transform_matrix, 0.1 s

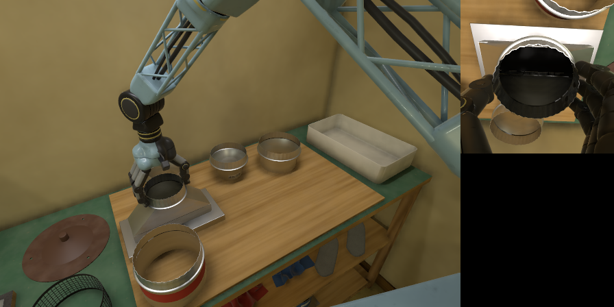R 681 414 178, 0 0 -100, -29 96 0, 117, tips 0 -72 176, 30 62 178, 0 68 179, -30 59 178. Camera 43 321 709, 81 -15 -57, -21 -98 -4
matrix: -0.957 -0.291 -0.002 0.681 -0.291 0.957 -0.002 0.414 0.002 -0.001 -1.000 0.178; gripper: 0.117; thumb: 0.000 -0.072 0.176; index: 0.030 0.062 0.178; middle: 0.000 0.068 0.179; ring: -0.030 0.059 0.178

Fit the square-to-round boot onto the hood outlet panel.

matrix: -0.956 -0.292 -0.002 0.681 -0.292 0.956 0.000 0.415 0.002 0.001 -1.000 0.173; gripper: 0.102; thumb: 0.000 -0.041 0.176; index: 0.030 0.044 0.178; middle: 0.000 0.051 0.179; ring: -0.030 0.041 0.178
